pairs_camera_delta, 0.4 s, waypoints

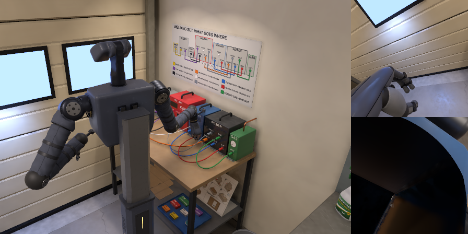R 148 146 2142, -18 63 75, 49 72 -49, 10, tips 14 33 124, 25 57 125, 6 59 125, -11 43 56, -22 42 51. L -584 234 1647, -3 80 60, 88 31 -37, 23, tips 15 -28 124, 23 -66 125, 6 -66 125, -10 -40 66, -21 -39 59. Base. Camera 1938, 3 -90 -44

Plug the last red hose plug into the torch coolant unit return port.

R: position x=+7 y=-4 z=+6 rotation rx=+0.1 ry=+0.0 rz=-0.1 grip=-10 thumb thumb_x=+3 thumb_y=+20 thumb_z=-7 index index_x=-3 index_y=-11 index_z=-4 middle middle_x=-1 middle_y=-7 middle_z=-4 ring ring_x=+1 ring_y=-1 ring_z=+0 little little_x=+1 little_y=-1 little_z=+0 | L: position x=-1 y=+0 z=+0 rotation rx=+0.2 ry=-0.4 rz=-0.4 grip=+1 thumb thumb_x=+0 thumb_y=+0 thumb_z=+0 index index_x=+0 index_y=+0 index_z=+0 middle middle_x=+1 middle_y=+0 middle_z=+1 ring ring_x=+0 ring_y=+0 ring_z=+0 little little_x=+0 little_y=+0 little_z=-2 | base forward=+0 left=+0 turn_left=+0.0
